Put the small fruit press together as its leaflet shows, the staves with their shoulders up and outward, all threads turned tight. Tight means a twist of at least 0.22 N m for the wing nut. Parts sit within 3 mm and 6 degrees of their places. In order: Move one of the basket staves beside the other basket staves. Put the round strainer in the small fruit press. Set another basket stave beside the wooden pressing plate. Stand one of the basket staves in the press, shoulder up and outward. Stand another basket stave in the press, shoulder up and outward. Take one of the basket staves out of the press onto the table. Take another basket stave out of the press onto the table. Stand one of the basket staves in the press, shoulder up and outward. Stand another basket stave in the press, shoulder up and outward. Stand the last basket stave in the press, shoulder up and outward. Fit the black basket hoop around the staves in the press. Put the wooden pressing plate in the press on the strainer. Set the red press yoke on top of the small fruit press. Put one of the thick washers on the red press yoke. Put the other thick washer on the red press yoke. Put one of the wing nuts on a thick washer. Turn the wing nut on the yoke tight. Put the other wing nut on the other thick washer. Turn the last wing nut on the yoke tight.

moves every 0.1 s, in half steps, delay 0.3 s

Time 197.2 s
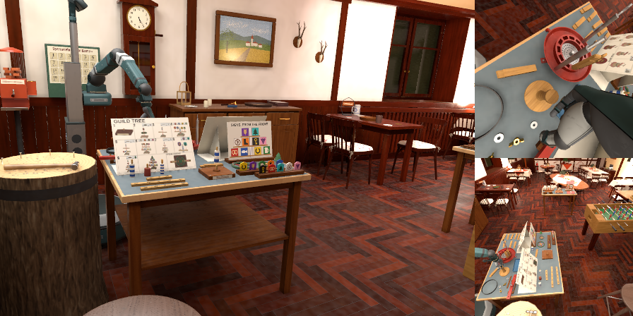C515 R355598768454581463571558539019t515523624i516570626m506544574e307491824

R382542496531458514500
R382542500534460510500
R381542507538460506500
R384542513541460502500
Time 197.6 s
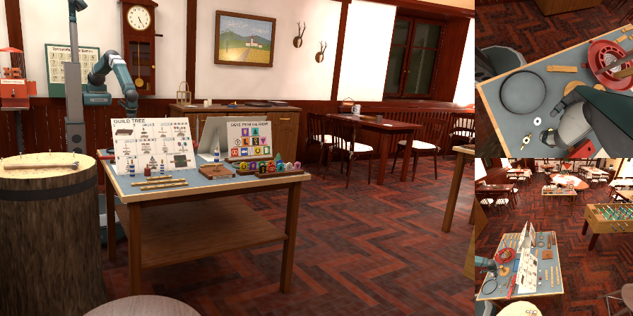C515 R329606764454581463546557569019t515523624i516570626m506544574e299494816

R385542521545462496500
R387542524547464490500
R394542530544468485500
R408538530540474482500
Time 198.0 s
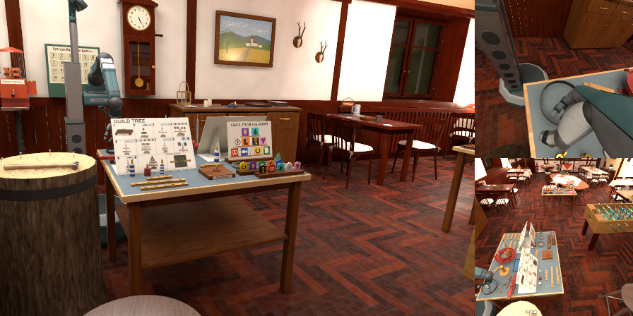C515 R304615765461589475520534592019t515523624i516570626m506544574e290500807

R438528524529484486500
R475514512513492494500
R498504505
hold
